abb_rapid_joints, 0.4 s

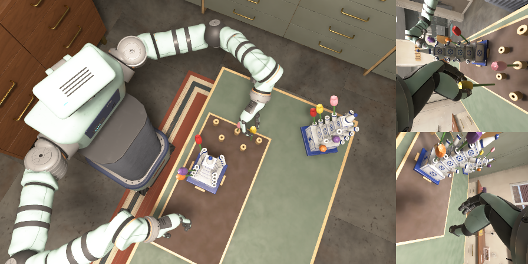R joints 107 81 -66 110 112 -73 12, 552 -190 204, 36 -21 -91, 50 87 0, 41, tips 12 12 105, 18 66 106, 3 66 105. L joints 84 68 -38 82 144 -92 -58, 597 210 184, 52 -19 -83, 34 94 0, 17, tips 12 -24 104, 18 -55 105, 3 -53 105. Torso joints 148. Base. Camera 590 -129 1102, -15 25 -96, 86 52 0
T_ROB_R: MoveAbsJ [107.0,80.6,-65.7,110.0,112.5,-73.2,11.8], vmax, fine, tool0;
T_ROB_R: g_MoveTo 41.0;
T_ROB_R: Set_thumb [12.4,12.4,104.7];
T_ROB_R: Set_index [17.7,65.9,105.8];
T_ROB_R: Set_middle [3.1,66.1,105.5];
T_ROB_L: MoveAbsJ [83.6,67.6,-37.9,82.4,144.5,-92.0,-58.2], vmax, fine, tool0;
T_ROB_L: g_MoveTo 17.0;
T_ROB_L: Set_thumb [12.5,-24.4,104.0];
T_ROB_L: Set_index [17.7,-55.0,105.2];
T_ROB_L: Set_middle [3.5,-53.1,105.2];
Set_torso [148.3];
Set_base [0.0,0.0,0.0];

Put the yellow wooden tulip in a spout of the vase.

T_ROB_R: MoveAbsJ [107.1,80.6,-65.7,109.9,112.6,-73.4,11.8], vmax, fine, tool0;
T_ROB_R: g_MoveTo 41.1;
T_ROB_R: Set_thumb [12.5,11.9,104.7];
T_ROB_R: Set_index [17.7,66.0,105.8];
T_ROB_R: Set_middle [3.2,66.2,105.4];
T_ROB_L: MoveAbsJ [77.2,73.0,-28.3,103.6,144.9,-81.4,-61.3], vmax, fine, tool0;
T_ROB_L: g_MoveTo 2.5;
T_ROB_L: Set_thumb [13.4,-34.1,101.3];
T_ROB_L: Set_index [17.7,-48.7,103.5];
T_ROB_L: Set_middle [3.7,-49.7,104.1];
Set_base [0.0,0.1,0.0];
